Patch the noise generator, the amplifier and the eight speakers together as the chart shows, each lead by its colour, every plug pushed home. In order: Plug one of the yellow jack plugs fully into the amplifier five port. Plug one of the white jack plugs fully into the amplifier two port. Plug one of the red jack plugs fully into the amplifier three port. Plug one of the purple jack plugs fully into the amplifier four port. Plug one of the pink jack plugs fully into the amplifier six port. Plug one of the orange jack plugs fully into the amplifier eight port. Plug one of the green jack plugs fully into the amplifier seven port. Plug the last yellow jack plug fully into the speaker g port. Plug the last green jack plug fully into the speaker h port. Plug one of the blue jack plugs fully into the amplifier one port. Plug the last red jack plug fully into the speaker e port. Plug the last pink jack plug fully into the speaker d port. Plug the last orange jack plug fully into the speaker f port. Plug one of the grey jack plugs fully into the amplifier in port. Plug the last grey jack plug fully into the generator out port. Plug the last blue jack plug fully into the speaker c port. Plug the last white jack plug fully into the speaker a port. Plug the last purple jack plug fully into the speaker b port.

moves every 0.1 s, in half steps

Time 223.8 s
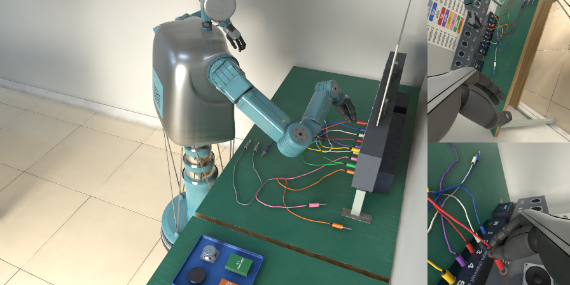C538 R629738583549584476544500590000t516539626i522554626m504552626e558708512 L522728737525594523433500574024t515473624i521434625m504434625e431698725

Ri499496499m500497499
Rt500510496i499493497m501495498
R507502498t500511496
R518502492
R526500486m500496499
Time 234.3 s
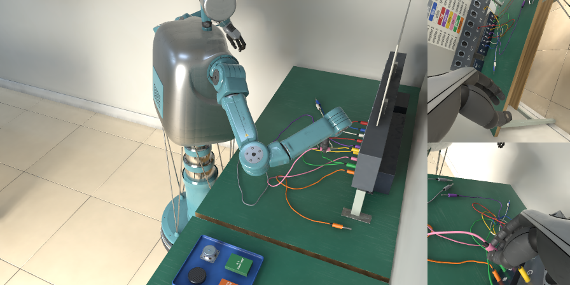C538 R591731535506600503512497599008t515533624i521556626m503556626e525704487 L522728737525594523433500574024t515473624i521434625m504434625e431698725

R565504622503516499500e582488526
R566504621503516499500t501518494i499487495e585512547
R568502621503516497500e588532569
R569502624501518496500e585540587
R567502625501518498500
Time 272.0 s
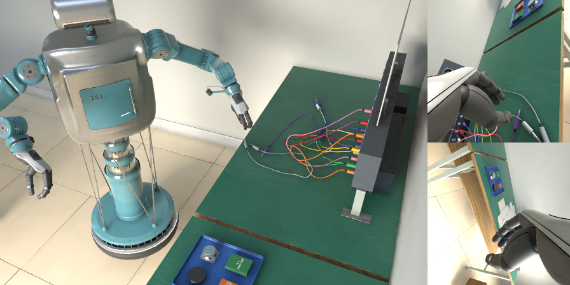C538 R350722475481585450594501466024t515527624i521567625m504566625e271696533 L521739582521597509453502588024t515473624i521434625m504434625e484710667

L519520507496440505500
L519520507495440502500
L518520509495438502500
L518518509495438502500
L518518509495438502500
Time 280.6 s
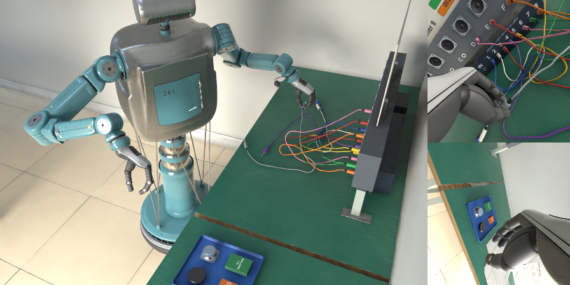C538 R434722477486585449597501475024t515527624i521567625m504566625e346696527 L596753633506600504408504539009t514467625i521443626m504443625e516718690

B524557512
B523552512
B521547511
L498498499 B517541509
Lt503480493i499514494 B514533507
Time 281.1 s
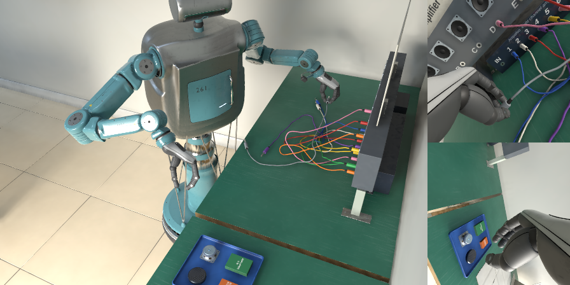C538 R468722480488585448598501479024t515527624i521567625m504566625e380696526 L624753642506600504406504535009t514467625i521443626m504443625e543718697

B511525506
B507517504
B503508502
hold
hold
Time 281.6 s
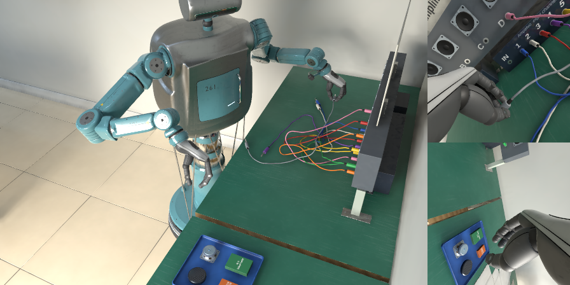C538 R476722481489585448598501480024t515527624i521567625m504566625e390696526 L630752645506600504406504534008t514467625i522444626m504443625e550718699

hold
hold
hold
hold
L501500496500510500500
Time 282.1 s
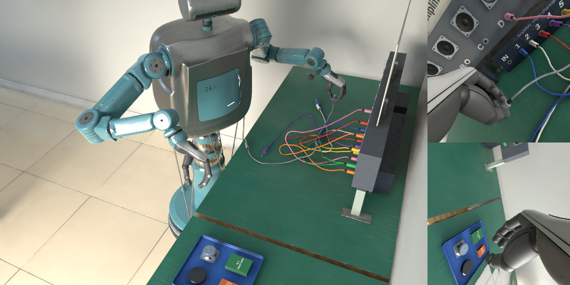C538 R476722481489585448598501480024t515527624i521567625m504566625e390696526 L630753645506600504406504535008t514467625i522444626m504443625e550718699

L505502491500522500500
L509504486500536500500
L511504483500546500500
L511504481500554500500
L512504479500560500500
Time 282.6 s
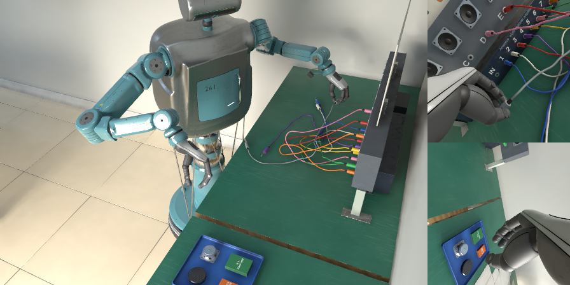C538 R476722481489585448598501480024t515527624i521567625m504566625e390696526 L632754641507600502426504568008t514467625i522444626m504443625e556710703

L512504479498562499500
L514506480498562499500
L515506478500562500500
L513506477500562500500
L513504477500562500500
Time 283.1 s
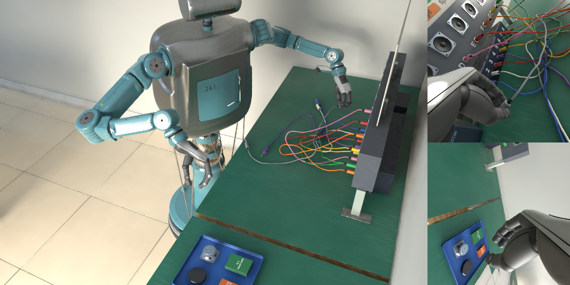C538 R476722481489585448598501480024t515527624i521567625m504566625e390696526 L635755635507600498468504595008t514467625i522444626m504443625e571700703

L513504477500560500500
L513504477500562500500
L513506477498562499500
L518512475498558499500
L525520473501554498500
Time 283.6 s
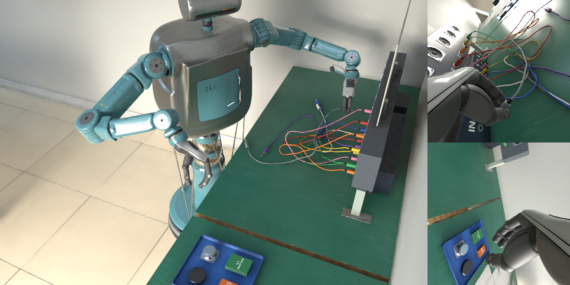C538 R476722481489585448598501480024t515527624i521567625m504566625e390696526 L640758628505600493527505596008t514467625i522444626m504443625e587698693

L536530473501540498500
L544538474500526500500
L544540478500514500500e542510428
L541534481
L524522488
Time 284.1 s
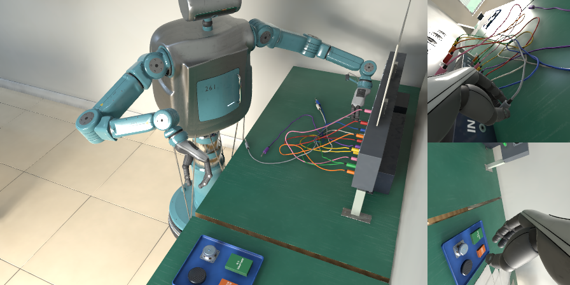C538 R476722481489585448598501480024t515527624i521567625m504566625e390696526 L650766623504600492544505590008t514467625i522444626m504443625e600699674

hold
hold
hold
hold
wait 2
L500498500
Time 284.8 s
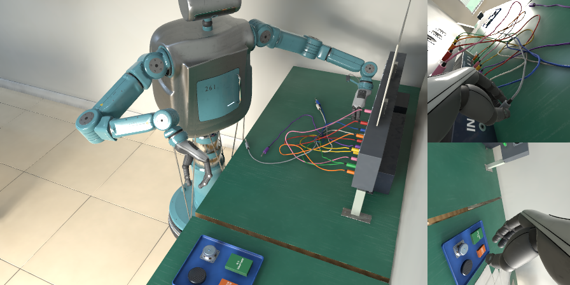C538 R476722481489585448598501480024t515527624i521567625m504566625e390696526 L650767622504600493543505590008t514467625i522444626m504443625e600700673

hold
hold
hold
L501500498500500496500
L501502498496498492500
L501502498495498492500
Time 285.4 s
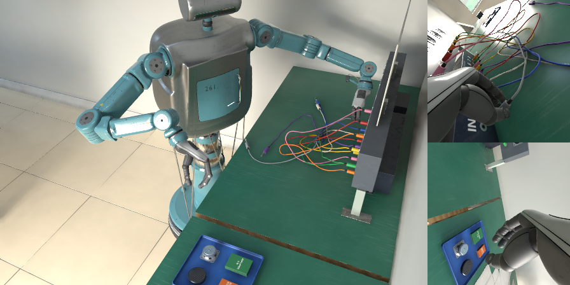C538 R476722481489585448598501480024t515527624i521567625m504566625e390696526 L650767622507599492543504590008t514467625i522444626m504443625e600700674

L501502498495498492500
L501500496496498492500
L503502497496498492500
L508502496
L511502493499500497500
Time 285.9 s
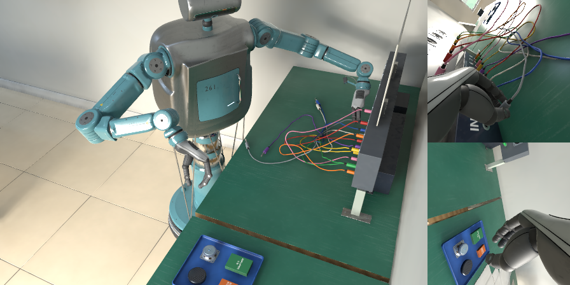C538 R476722481489585448598501480024t515527624i521567625m504566625e390696526 L651767621513598488542505591008t514467625i522444626m504443625e598701677

L514500492
L511500493
L508498496
hold
Lt504480493m500507496
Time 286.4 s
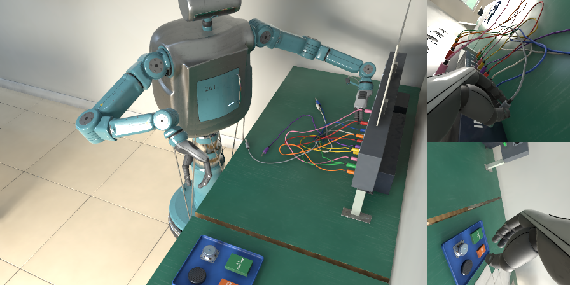C538 R476722481489585448598501480024t515527624i521567625m504566625e390696526 L654767620514598488542505591008t514467625i522444625m504443625e599701674

hold
hold
L508500496t504477492i498515493m501508496
L515500495501500498500i498516493
L514500492506500496500t504476491
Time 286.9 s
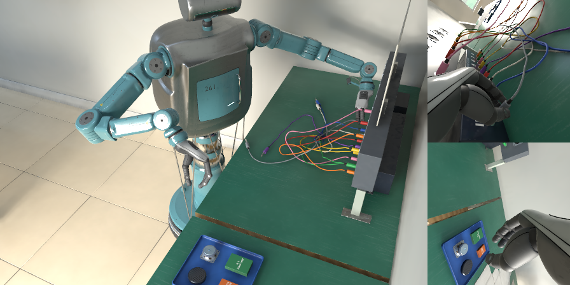C538 R476722481489585448598501480024t515527624i521567625m504566625e390696526 L655767619514598488542505590008t514467625i520444625m504444625e600702672

L509500493515498493500
L507500492524498488500
L503500493530500483500
L501502492532500484500
L500502494529500485500
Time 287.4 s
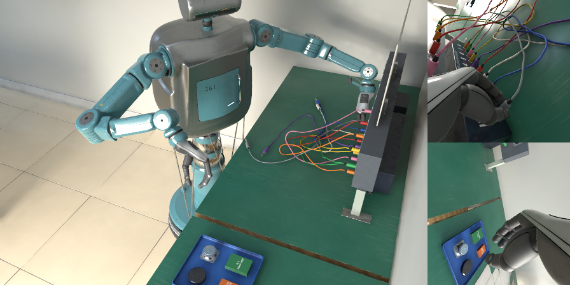C538 R476722481489585448598501480024t515527624i521567625m504566625e390696526 L656768618524597509541481589008t514467625i520444625m504444625e602698672

L500500496519500490500
hold
hold
hold
Lt502488496i500508497m500504498
Lt501500500i500501500m500501500
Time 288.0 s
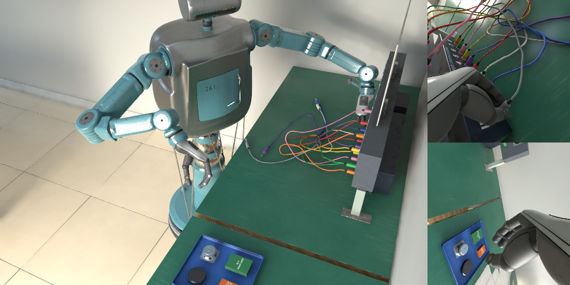C538 R476722481489585448598501480024t515527624i521567625m504566625e390696526 L656767618528594517540472587009t514467625i520444625m504443625e603697672

L499500502t500501500i500499500m500499500
L497500501498500499500t500501500i500498500m500498500
L492502505491502495500t500501500i500498500m500498500e495484524
L486502510482504491500t500502500i500497500m500497500e488474543
L481502512475506487500t500503500i499496500m500496500e477482556
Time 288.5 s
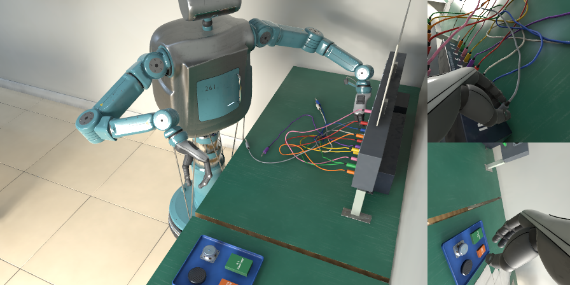C538 R476722481489585448598501480024t515527624i521567625m504566625e390695526 L655768619532594511541476588014t514470625i520441626m504441625e601694676

L478504513470508484500m500497500e459512557
L477504515468508484500t501500500i500497500m500498500e442538558
L478504519466506483500i501499500m500499500
L479504518468502482500t501498499m500499500
L482502515474502484500
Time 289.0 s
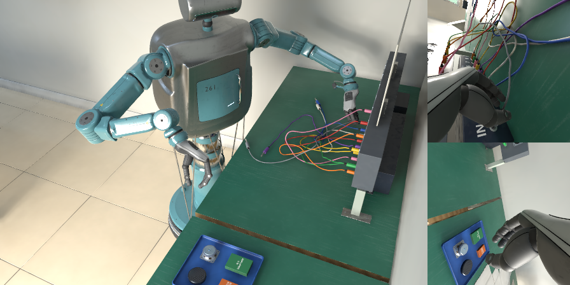C538 R476722481489585448598501480024t515527624i521567625m504566625e390696526 L649768622547586480543497590018t515470625i520437625m504437625e587702690

L490502509485500490500
hold
hold
hold
hold
Lt500496500i501505500m500504500
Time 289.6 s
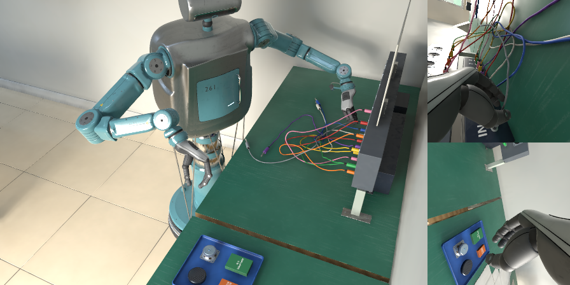C538 R476722481489585448598501480024t515527624i521567625m504566625e390696526 L649768622549584476543500590018t515470624i520437625m504437625e582706692

hold
Li500506500m500505500
Lt500496500i500506500m500505500
Li500506500m500505500
Lt500497500i500506499m500505500
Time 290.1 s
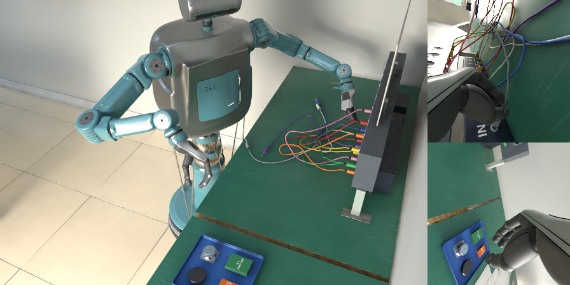C538 R476722481489585448598501480024t515527624i521567625m504566625e390696526 L649768622549584477543500590004t515464624i521446626m504445625e582706692

Lt500496500i500506499m500505500
Lt500496500i500506499m500505500
Lt500495500m500505500
L500500500t500494500m500501500
Lt500492498i499506498m500503499
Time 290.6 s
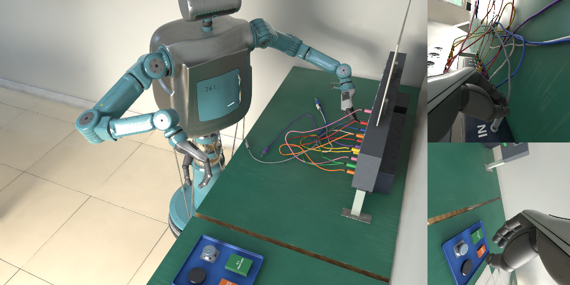C538 R476722481489585448598501480024t515527624i521567625m504566625e390696526 L649768622549584477543500590000t515463626i522449626m504449626e582706692

Lt500489497i499508497m500504498
L505500498
L513502494
L523500489t500490497
L530500488
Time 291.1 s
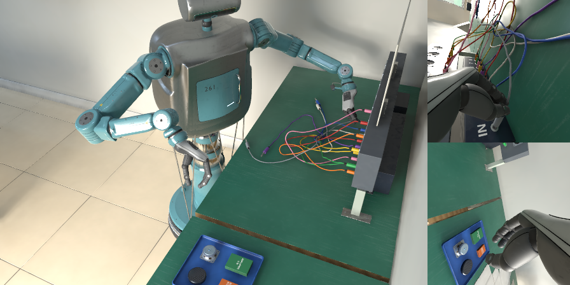C538 R475722481489585448598501480024t515527624i521567625m504566625e390696526 L650768621548584476544500590000t517462625i522449626m504451625e583706691

L535500485
L540500485499500497500
L537502486
hold
hold
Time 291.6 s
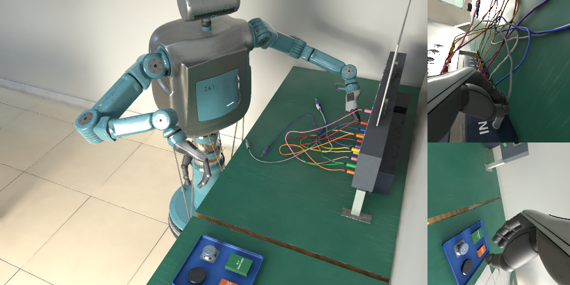C538 R475722481489585448598500480024t515527624i521567625m504566625e390696526 L653768619547585476545500590000t517461625i522450626m504452623e587707687

L528500493
hold
hold
L514498497499498497500t499492497
L503498499500500500500t498498499i499500500m500495502
L501498498t498507499i499490500m500487501
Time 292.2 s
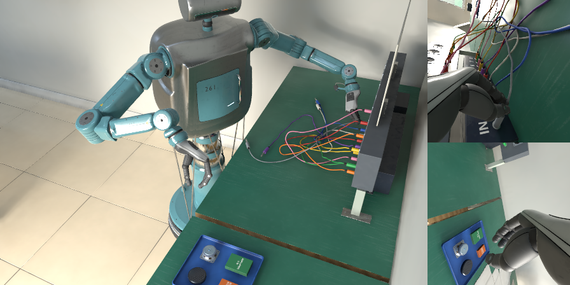C538 R476722481489585448598501480024t515527624i521567625m504566625e390696526 L652768620547585476545500589000t517462625i522448626m504450625e586706688

Lt498511500i499484500m500486501
Lt498512500i499482500m500486501
Lt498509499i500490499m500492500
Lt499503499i500498499
L497498501
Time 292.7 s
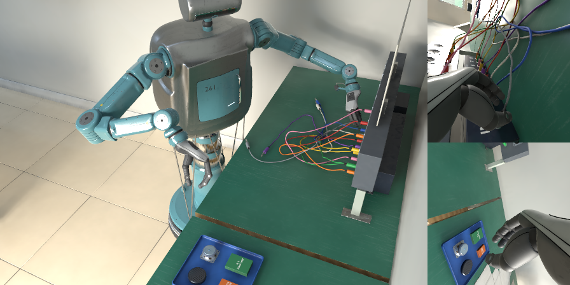C538 R476722481489585448598501480024t515527624i521567625m504566625e390696526 L653768619547585476545500590026t515474624i521433625m504434625e586706688

L492482504t500499500i500501500
L485464507e493474525
L472452513
L459446519500498500500
L442434519502492505500
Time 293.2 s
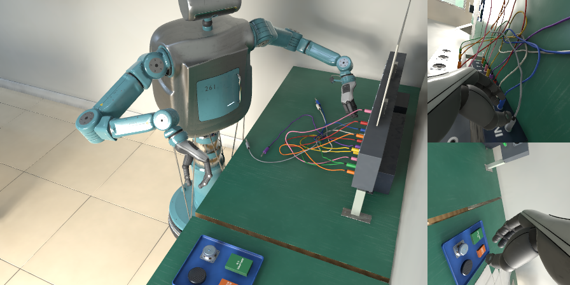C538 R476722481489585448598501480024t515527624i521567625m504566625e390696526 L645757623548585477543500590025t515473624i521433625m504434625e582701695

L433420514503482510500
L443416494504466517500e469478533
L460420475506452524500e495480513
L473430462505446527500e517490494
L474440461502446529500e523502483
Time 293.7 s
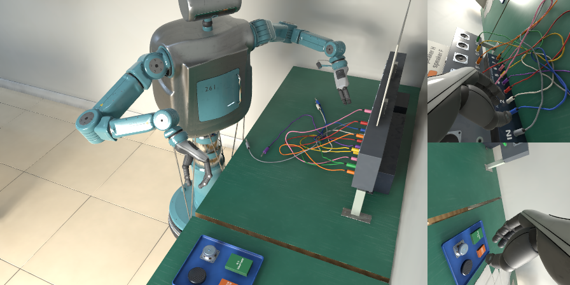C538 R476722481489585448598501480024t515527624i521567625m504566625e390696526 L633737619536593497509500600025t515473624i521433625m504434625e578694702

L473450462500444528500
L475458465498444527500
L475468465494444528500
L474476467490444526500
L475486469488448526500
